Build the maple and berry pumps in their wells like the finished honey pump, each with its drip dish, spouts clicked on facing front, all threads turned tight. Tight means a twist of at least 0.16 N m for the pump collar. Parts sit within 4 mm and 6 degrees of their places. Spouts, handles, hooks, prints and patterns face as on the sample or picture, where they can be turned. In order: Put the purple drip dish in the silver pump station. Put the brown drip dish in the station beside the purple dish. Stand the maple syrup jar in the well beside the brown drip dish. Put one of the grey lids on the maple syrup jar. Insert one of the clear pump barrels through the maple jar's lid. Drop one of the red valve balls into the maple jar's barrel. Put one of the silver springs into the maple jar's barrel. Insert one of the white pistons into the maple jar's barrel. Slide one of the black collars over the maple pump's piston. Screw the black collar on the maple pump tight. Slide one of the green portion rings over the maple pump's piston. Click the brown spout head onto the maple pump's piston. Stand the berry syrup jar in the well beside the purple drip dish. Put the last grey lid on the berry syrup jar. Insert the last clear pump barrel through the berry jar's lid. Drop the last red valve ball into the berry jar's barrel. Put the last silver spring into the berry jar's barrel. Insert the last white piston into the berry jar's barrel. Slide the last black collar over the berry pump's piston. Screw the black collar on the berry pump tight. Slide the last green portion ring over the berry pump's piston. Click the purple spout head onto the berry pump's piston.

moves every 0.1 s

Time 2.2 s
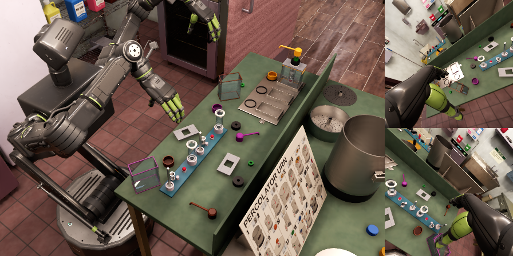C547 R477691449500600500588500452096t515488623i521606624m504606625r487607622l472604602e414663399 L508684553500600500413500549096t515512623i521394624m504394625r487393622l472396602e439680601

R499499499 L499499499
R499497499 L499497499
R499493499e501493501 L499492499e500494500
R499486499e501486501 L499485499e500487501
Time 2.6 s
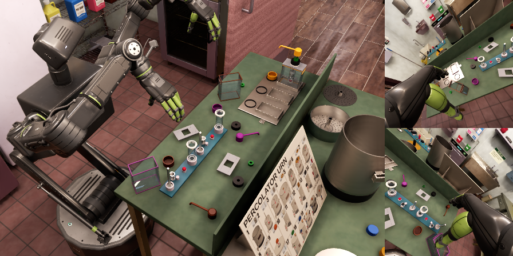C547 R477689449500600500588500452096t515488623i521606624m504606625r487607622l472604602e414662400 L508682553500600500413500549096t515512623i521394624m504394625r487393622l472396602e439678601

R499480499e501480501 L499479499e500481500
R499475499e500478502 L499475499e500477499
R500473499e500477503 L500473499e500476498
R499477499e500479502 L500476499e501479499
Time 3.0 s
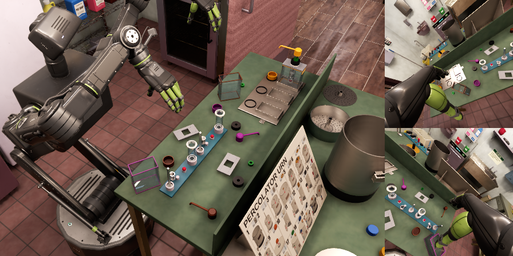C547 R477679449500600500588500452096t515488623i521606624m504606625r487607622l472604602e414653400 L508672553500600500413500549096t515512623i521394624m504394625r487393622l472396602e439668600

R499480499e501480501 L499479499e500481500
R499480499e501480501 L499479499e500481501
R499479500e501479501 L499479499e500481501
R499478500e501478501 L499478499e501481501
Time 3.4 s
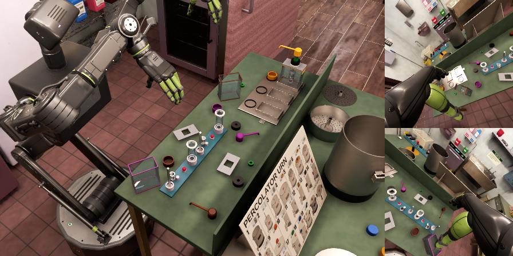C547 R477669449500600500588500452096t515488623i521606624m504606625r487607622l472604602e414644400 L509662553500600500413500549096t515512623i521394624m504394625r487393622l472396602e438659600

R499478499e501478501 L499477500e501480501
R499477499e500478501 L499477500e500479500
R499478499e500479501 L499478499e500480500
R499479499e501479501 L499479499e500481500
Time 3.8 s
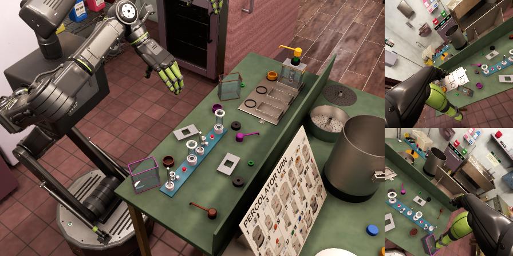C547 R477660449500600500588500452096t515488623i521606624m504606625r487607622l472604602e414634400 L509653553500600500413500549096t515512623i521394624m504394625r487393622l472396602e439650600

R499483499e501481500 L499482499e501484502
R498488499e502485499 L499488499e502490503
hold
R499499500 L498498500
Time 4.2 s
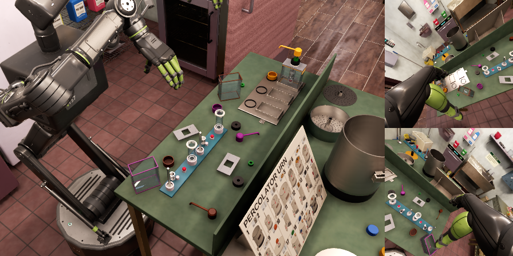C547 R477656449500600500588500452096t515488623i521606624m504606625r487607622l472604602e414628399 L509649553500600500413500548096t515512623i521394624m504394625r487393622l472396602e439645601

hold
hold
hold
hold
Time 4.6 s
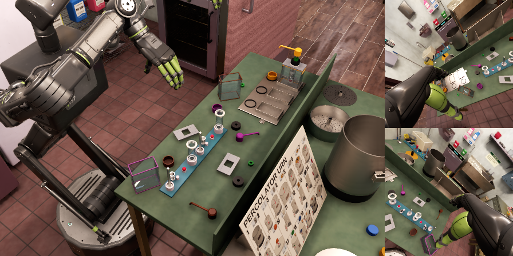C547 R477656449500600500588500452096t515488623i521606624m504606625r487607622l472604602e414629399 L509649553500600500413500549096t515512623i521394624m504394625r487393622l472396602e439645601

B500505498
B500512495
B500521492
B499528489
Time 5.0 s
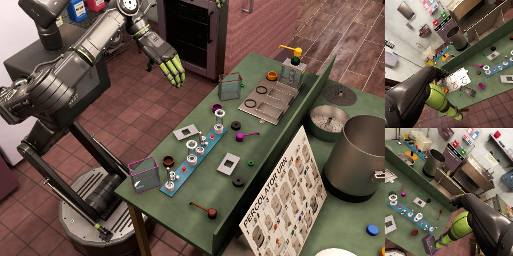C547 R479656452500600500587500450096t515488623i521606624m504606625r487607622l472604602e416629404 L512649556500600500413500550096t515512623i521394624m504394625r487393622l472396602e443645604

L501500503 B499536487
B500542484
B500546482
B500550481
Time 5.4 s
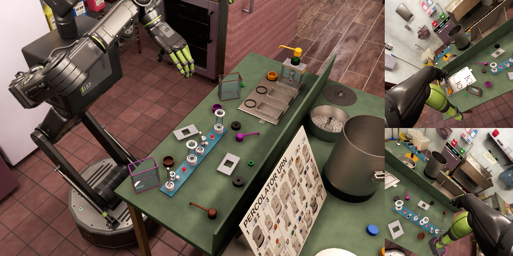C547 R487656465500600500584500446096t515488623i521606624m504606625r487607622l472604602e420629417 L525649566500600500416500554096t515512623i521394624m504394625r487393622l472396602e457645617

B500553480
B500555479
B500555479
B500554479
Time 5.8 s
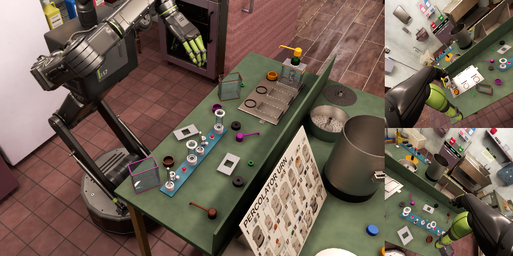C547 R497656479500600500581500441096t515488623i521606624m504606625r487607622l472604602e427629435 L542649578500600500420500560096t515512623i521394624m504394625r487393622l472396602e476645632

B500552480
R498499498 B499548482
B499544483
B500538485
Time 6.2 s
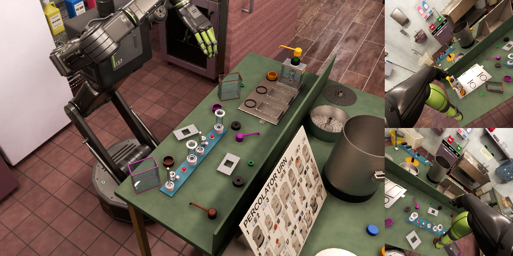C547 R506656490500600500577500436096t515488623i521606624m504606625r487607622l472604602e434629451 L556649587500600500423500564096t515512623i521394624m504394625r487393622l472396602e494644645

B500532487
B500525490
B500517493
B500509497
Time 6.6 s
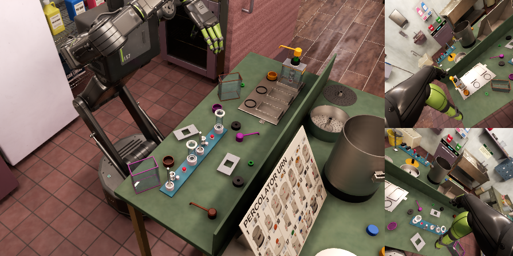C547 R511656495499600500575500434096t515488623i521606624m504606625r487607622l472604602e438629459 L564649590500600500425500566096t515512623i521394624m504394625r487393622l472396602e505644651

hold
hold
hold
hold
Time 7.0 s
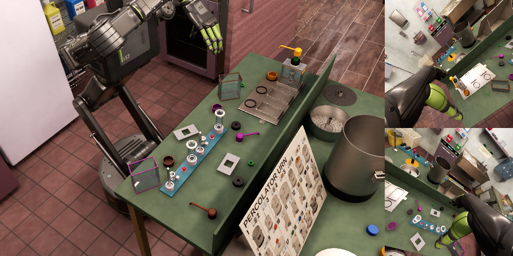C547 R510656494500600500575500434096t515488623i521606624m504606625r487607622l472604602e438629460 L563648590500600500425500566096t515512623i521394624m504394625r487393622l472396602e505644652

hold
hold
hold
hold
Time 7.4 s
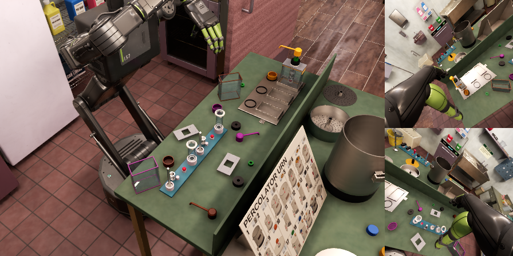C547 R511656495500600500575500434096t515488623i521606624m504606625r487607622l472604602e439629460 L564649591500600500425500566096t515512623i521394624m504394625r487393622l472396602e505645652

hold
hold
hold
Li501500500r500508501l500501501
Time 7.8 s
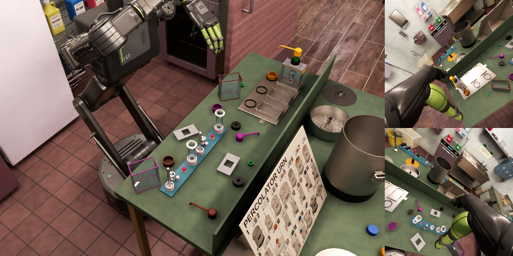C547 R511656495500600500575500434096t515488623i521606624m504606625r487607622l472604602e439629460 L563649590500600500425500566096t515512623i521394624m504394625r487393622l472396602e505645652

Li502500500m501500500r500538496l502520507
Lm502500500r502563471l505552498
Li502500500r502554450l507563471
Lr502527451l505542452
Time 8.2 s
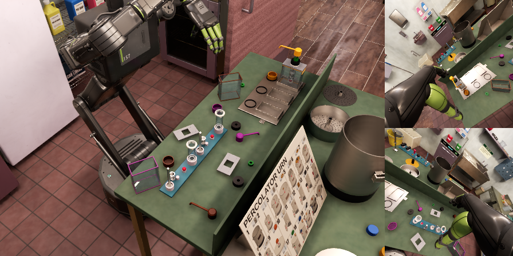C547 R511656495500600500575500434096t515488623i521606624m504606625r487607622l472604602e439629460 L563649590500600500425500566096t515512623i523395624m506394625r489459584l478457589e505645652

Lr501505472
Ll500500482
hold
L497501498500501500500t500489501i500515501m500512500r500500499l501500498
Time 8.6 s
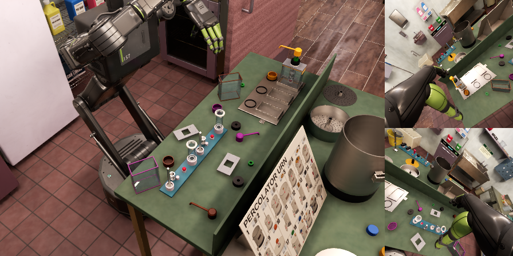C547 R511656495500600500575500434096t515488623i521606624m504606625r487607622l472604602e439629460 L563649590500600500425500566096t515512623i524395624m506394625r490460567l478462561e505645652

L495506494500502500500t500488501
L492515488500504500500t500487501i500513500m500512500
L488526481500507500500t500488500i500503500m500512500
L484534475500510500500t500494500i500505500m500505500
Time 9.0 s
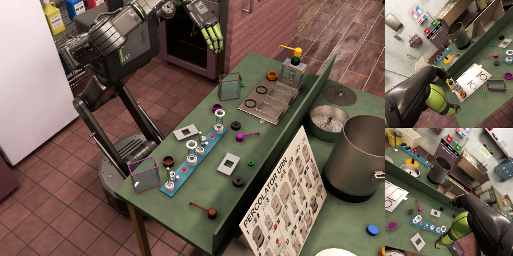C547 R511656495500600500575500434096t515488623i521606624m504606625r487607622l472604602e439629460 L560658584500600500431500572070t515495624i524410626m506411625r490460566l479461560e508650653

L482538472500511500500t500495500m500505500
L481541470500512500500t500497500i500502500m500501500r500500499e515535498
L480540469499512500500t500490500i500504500m500505499r500500498l500499498e506521500
L480540469499512500500t500496500i500502500m500502500r500500499l500499499
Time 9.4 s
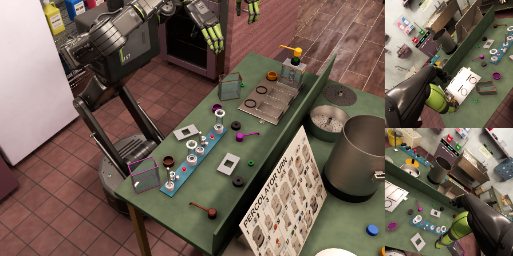C547 R511656495500600500575500434096t515488623i521606624m504606625r487607622l472604602e439629460 L552676571500600500445501583059t515488624i524415626m506415625r490460565l479461559e513663652

L480540470500512500500t500501500i500501500r500500501
L481540471500512500500i500499500r500500501l500500501
L481541470500512500500
L481541470499511500500i500499500
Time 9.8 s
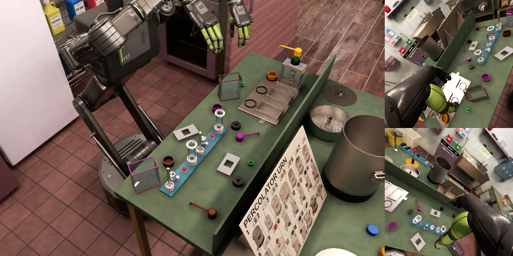C547 R511656495500600500575500434096t515488623i521606624m504606625r487607622l472604602e439629460 L544695558501600500461500592061t515491624i524415626m506415625r490460566l478461560e516667651

L481541470499511500500
L481541470500512500500
L480541470500512499500
L480541470500512499500
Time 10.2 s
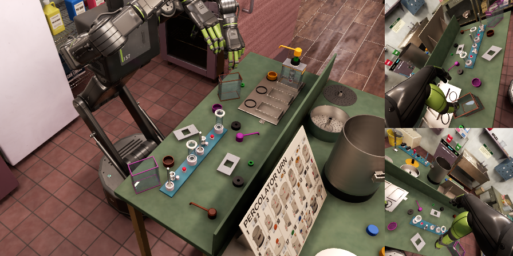C547 R511656495500600500575500434096t515488623i521606624m504606625r487607622l472604602e439629460 L537713545501600500478500597062t515491624i524415626m506415625r490460566l478461560e524678643

L481540471499512500500
L481542471499511500500
L482543473500510499500
L485544477500509499500
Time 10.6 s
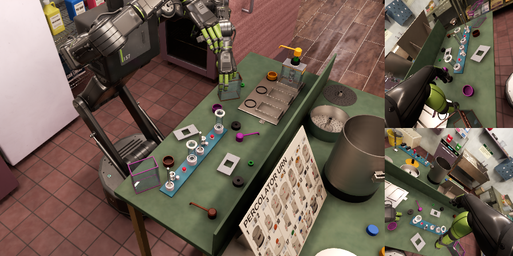C547 R511656495500600500575500434096t515488623i521606624m504606625r487607622l472604602e439629460 L530730534501600499492501600062t515491624i524415626m506415625r490460566l478461560e529695632

L488546482500508500500
L491543488500505500500
L495536494
L497527498
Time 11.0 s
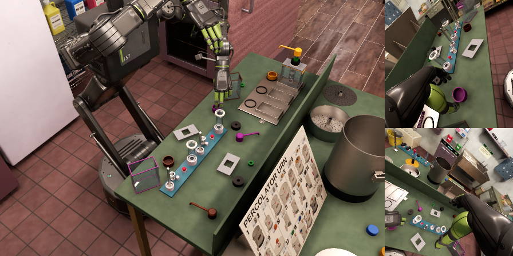C547 R511656495500600500575500434096t515488623i521606624m504606625r487607622l472604602e439628460 L527750528500600500500500600062t515491624i524415626m506415625r490460566l478461560e528705627

L498517500
L499508500
L499502500
hold
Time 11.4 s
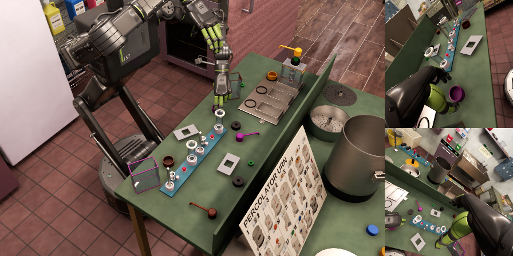C547 R511656495500600500575500434096t515488623i521606624m504606625r487607622l472604602e439628460 L527754528501600500500500600062t515491624i524415626m506415625r490460566l478461560e527707627

L499499500500501500500
hold
hold
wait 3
L498497500
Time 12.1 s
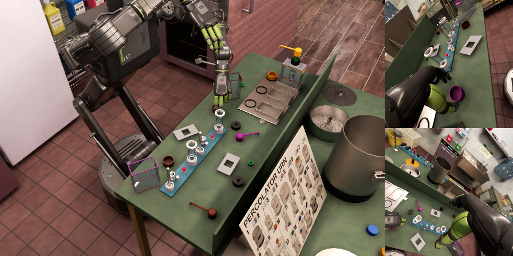C547 R511656495500600500575500434096t515488623i521606624m504606625r487607622l472604602e439629460 L527754528501600500501500600062t515491624i524415626m506415625r490460566l478461560e527707627

hold
hold
hold
L499504500t500498500i500501500m500501500
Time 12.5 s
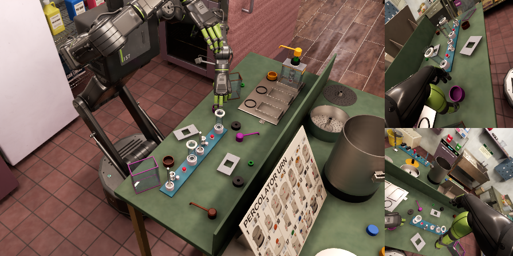C547 R511656495500600500575500434096t515488623i521606624m504606625r487607622l472604602e439629460 L527754528501600499501501600062t515491624i524415626m506415625r490460566l478461560e527707627

L499509500499499499500t500493500i500503500m500503500r500500498l500500499
L498512500t500498500i500501500m500501500r500499500l501500500
L499512500t500494500i500503500m500503500r500500499l501500499
L499511500t500499500i500501500m500501500r500500501l501500500
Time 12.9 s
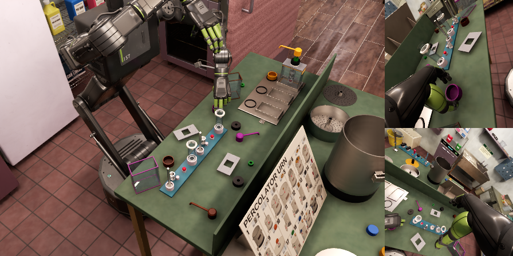C547 R511656495500600500575500434096t515488623i521606624m504606625r487607622l472604602e439629460 L527759528501600499500501600056t515487625i524417626m506417625r490460565l479461559e526709628

L499508500t500494500i500503500m500503500r500500499l500500499
L499504500t500502500i500501500m501501500r500500501l500500501
hold
hold
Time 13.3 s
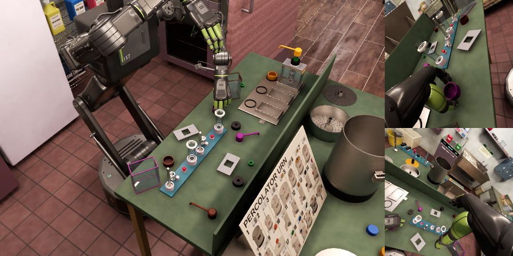C547 R511656495500600500575500434096t515488623i521606624m504606625r487607622l472604602e439629460 L527761528501600499500501600053t515487625i524419626m507419625r490460566l479461560e526710628

Lt500496500i500505500m500505500
hold
Li500505500m500505500
Lt500496500i500505500m500505500
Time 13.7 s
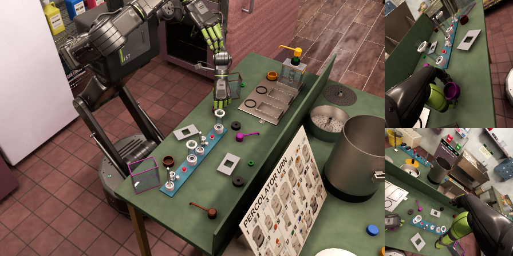C547 R511656495500600500575500434096t515488623i521606624m504606625r487607622l472604602e439629460 L527761528501600499500501600044t515482625i524424626m507424625r490460566l479461560e526710628

Lt500496500i500506500m500505500
Lt500496500i500506500m500505500
Lt500498500i500501500m500501500
Lt500493499i499502499m500502499r500500499l500500499
Lt501488498i499504499m500504498r500500497l500500497
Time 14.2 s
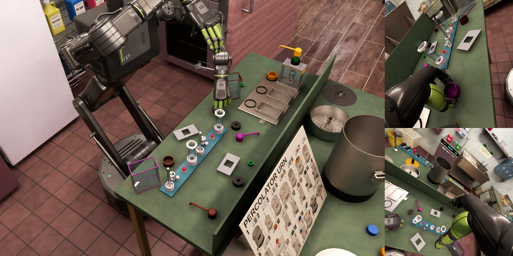C547 R511656495500600500575500434096t515488623i521606624m504606625r487607622l472604602e439629460 L527761528501600499500501600040t515482625i524427626m507427626r490460566l479461560e526710628

Ll501500497
Lt501489498i500506499m500506499r500500497
Lr500500497l501499498
Ll500500498
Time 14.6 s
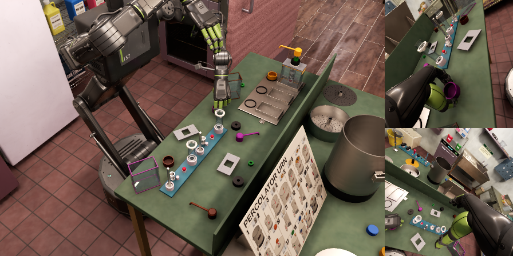C547 R511656495500600500575500434096t515488623i521606624m504606625r487607622l472604602e439629460 L527761528501600499500501600039t515480624i524427625m507427626r490460562l479460556e526710628

Li499506499r500500497l500500498
Lr500500497l500500498
L498498500
L499492500r500499497l500499498
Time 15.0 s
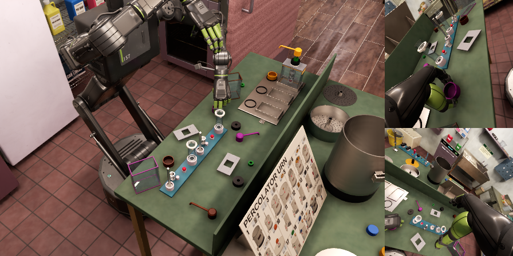C547 R511656495500600500575500434096t515488623i521606624m504606625r487607622l472604602e439629460 L527761528501600499500501600039t515481624i524427625m507427626r490460559l479460554e526710628

L499484500
L499470499
L500458499r500499499l500499498
L503451500
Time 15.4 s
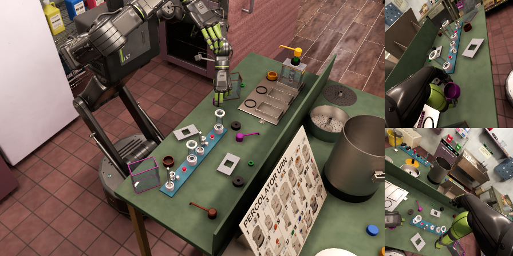C547 R511656495500600500575500434096t515488623i521606624m504606625r487607622l472604602e439629460 L527750528502600499500501600039t515481624i524427625m507427626r490459557l478459552e528706628

L509450502
L525461506500498500500r499499499
L541474509500497501500
L550486511500496501500
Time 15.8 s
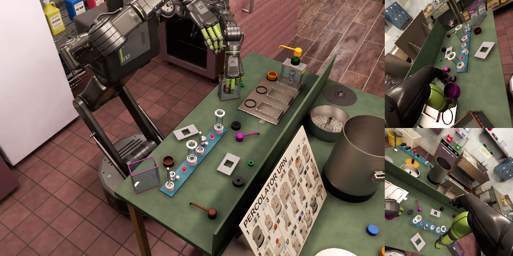C547 R511656495500600500575500434096t515488623i521606624m504606625r487607622l472604602e439628460 L541732531501600498497502600039t515481624i524427625m507427626r490458556l478458551e531698629

L552495512500496500500
L551505512501496499500
L547514511501497499500
L534528508500498499500
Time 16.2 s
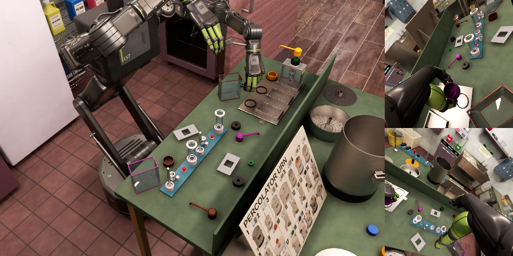C547 R511656495500600500575500434096t515488623i521606624m504606625r487607622l472604602e439629460 L563736536501600499492501600039t515481624i524427625m507427626r490458556l478458551e531698628

L520540505500498499500
L508540502
L501533501e497508499
L498522500
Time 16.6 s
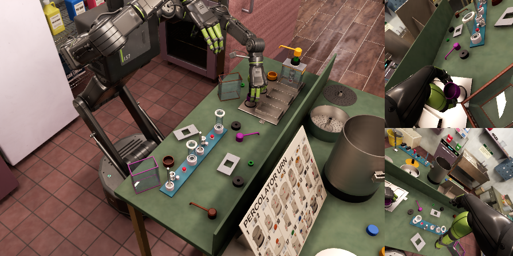C547 R511656495500600500575500434096t515488623i521606624m504606625r487607622l472604602e439628460 L566751537501600499491501600039t515481624i524427625m507427626r490458556l478458551e530702627

L498513500
hold
L499500500
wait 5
L498499500
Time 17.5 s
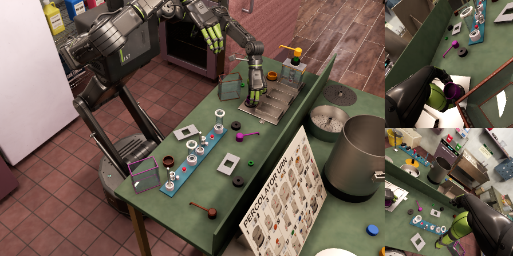C547 R511656495500600500575500434096t515488623i521606624m504606625r487607622l472604602e439628460 L566755537501600499491501600039t515481624i524427625m507427626r490458556l478458551e529703627

L498500500500501500500
L498502500499502499500
L498503501
L498502501500501499500
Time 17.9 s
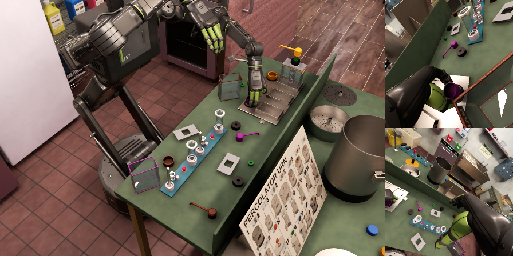C547 R511656495500600500575500434096t515488623i521606624m504606625r487607622l472604602e439628460 L566756537502600498492502600039t515481624i524427625m507427626r490458556l478458551e529704627

L499501501500501499500
L499501500
L499501500500501500500
L498501500
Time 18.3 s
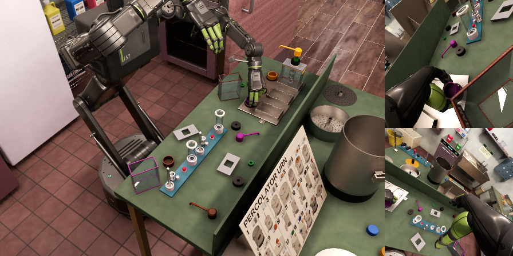C547 R511656495500600500575500434096t515488623i521606624m504606625r487607622l472604602e439628460 L566757537503600498494502600039t515481624i524427625m507427626r490458556l478458551e529704627

L498501500
L499502500
L499502500
L499501500t501494499i500503499m500503499
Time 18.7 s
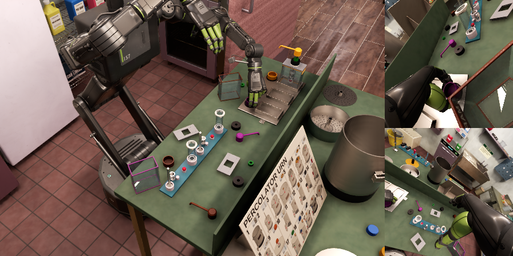C547 R511656495500600500575500434096t515488623i521606624m504606625r487607622l472604602e439628460 L566759537503600498494502600039t515481624i524427625m507427626r490458556l478458551e529705627

Lt500501500i500501500m500501500
Lt500502500i500498500m500498500
Lt500504500i500495500m500495500
Lt500508500i500490500m500489500r500501502l500501501
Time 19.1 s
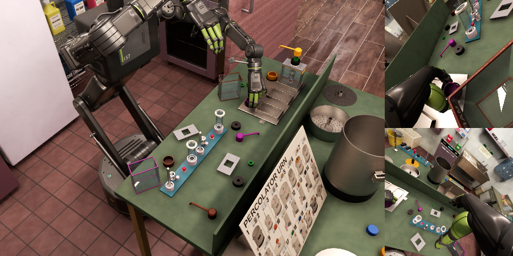C547 R511656495500600500575500434096t515488623i521606624m504606625r487607622l472604602e439628460 L566759537503600498494502600043t515483625i524425625m507425626r490458556l478458551e529705627

Lt500506500m500492500r501503503l501503503
Li500495500r500501506l501502505
Lr500501504
Lr500500503l500500502
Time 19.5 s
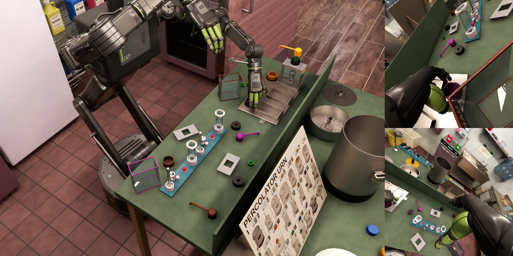C547 R511656495500600500575500434096t515488623i521606624m504606625r487607622l472604602e439628460 L566759537503600498494502600057t515489625i524417625m507417626r490460561l479461555e529705627

Lr500500502l500499503
Lt500499500r500500502
Lr500500502l500500503
Lr500500502
R497500497t500511501i500489501m500488500r500488500l500491504 L498495500r500500502
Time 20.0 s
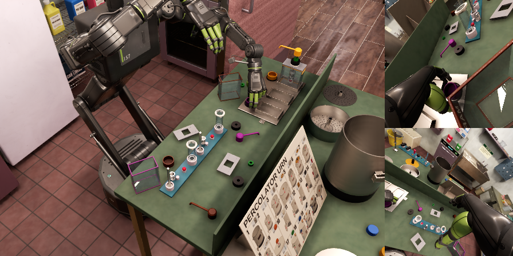C547 R511656495500600500575500434096t515488623i521606624m504606625r487607622l472604602e439628460 L566759537503600498494502600057t515489625i524417625m507417626r490460564l478460559e529705627

R495502493500501500500e491495497 L498489500
R490507483500502500500t500513501i500487500m500488500r500489500e484495491 L499477499
R484510473500503500500t500512500i500489500m500488500r500489500l501493503 L499463499
R480514464500503499500t500512500i500488500m500488500r500488500l501486503 L499452500
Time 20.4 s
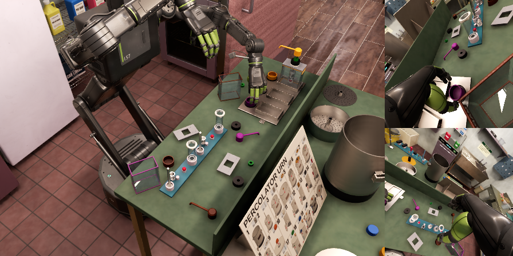C547 R507659488499600500574500432073t515503625i521590625m504591625r488592622l472595607e432628455 L566750537503600498494502600057t515489625i524417625m507417626r490460565l478461559e530702628

R478517458500504499500t500512500i500489500m500488500r500488500 L499446499
R476519456500505500500t500505500i500497500m500499500r500494500l500493501 L494447495500499500500
R476519456500505500500t500502500i500497500m500496500r500496500l500498500 L484452487500498500500
R477518457500504500500t500503500i500497500m500498500 L474463477500497500500t500503500i500497500m500497500
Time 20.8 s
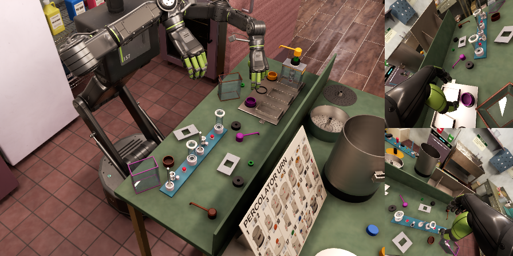C547 R498668469500600500569500427055t515512625i521581625m504583625r488581622l473583609e420636443 L563728535503600498493502600057t515489625i524417625m507417626r490460565l478461559e532696627

R477518457500504500500t500511499i500493499m500495499 L465479468500495501500
R476519456500505501500t500503500i500498500m500499500 L459490464500494501500
R476519456499505500500t500498500i500502500 L457496462500494500500
R477518456499505500500t500495500 L457498463500495500500
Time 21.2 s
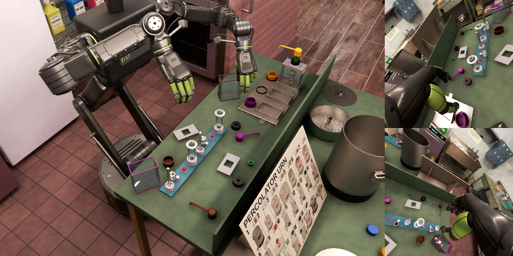C547 R488676450500600500564500423046t515517624i521578625m504579625r488580622l473582609e406644434 L547722519503600499484502599062t515491625i524415625m507414626r490460565l478461559e536700615

R477518456500505500500i500502500 L457498463500495501500
R477518457500504500500e468516493 L458498462500494501500
R477518457500504500500 L458499462500494500500
R476519456500505500500 L457499463500494500500e500507448
